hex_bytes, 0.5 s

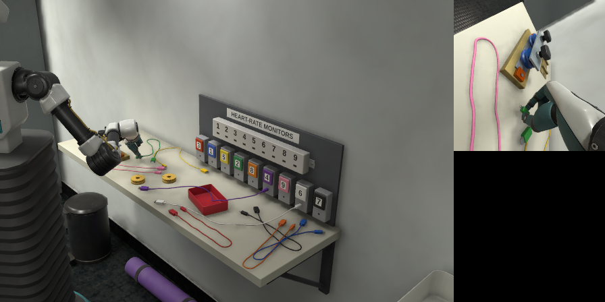R -399 935 2049, 37 90 22, -51 0 86, 1, tips 15 35 124, 16 56 126, 7 45 63, -10 43 55, -22 42 51. Base. Camera 1829, 0 41 91, 100 -1 0

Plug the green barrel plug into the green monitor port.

8868147D1997806B3DFFF800800800800800800800800800800800800800800800800800800
